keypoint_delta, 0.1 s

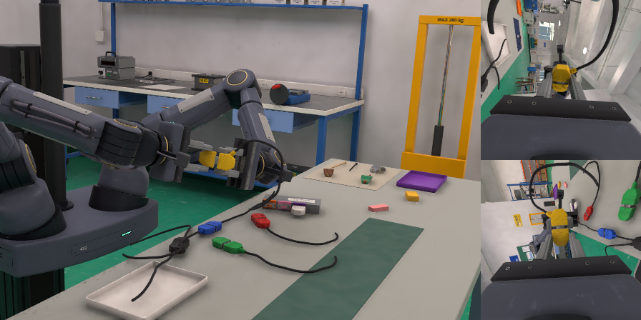R -65 279 1176, 64 27 72, -16 96 -21, 33. L -25 289 1190, -49 -25 -84, 15 -97 20, 33. Camera 480, 1 23 97, 100 -4 0

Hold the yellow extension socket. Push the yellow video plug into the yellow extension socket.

R506501499500531488511467502 L490497497486532499496468512
